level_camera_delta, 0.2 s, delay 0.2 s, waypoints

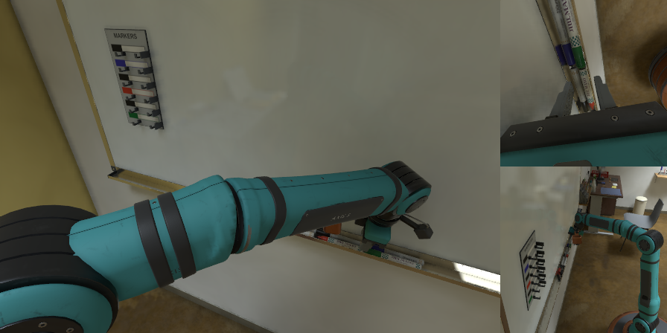R 307 494 455, 7 96 29, -37 29 -88, 36. Camera 1432, 0 52 86, 100 -1 0

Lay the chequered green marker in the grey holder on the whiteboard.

R502522494511491527500
